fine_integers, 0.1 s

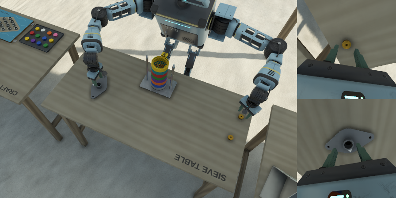R 621 -347 76, -1 0 -100, 100 6 -1, 60. L 450 563 52, 0 0 -100, -53 -85 0, 49. Base. Camera 1266 298 1241, -48 -21 -85, -42 91 1
62122,-34691,7561,-21518,-22796,22,5987,44981,56337,5151,30161,-8730,-28,4911,0,0,0

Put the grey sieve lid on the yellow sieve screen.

62813,-35259,7130,-21375,-23007,-56,5987,44966,56338,5149,30157,-8729,-27,4911,-5,-1,1
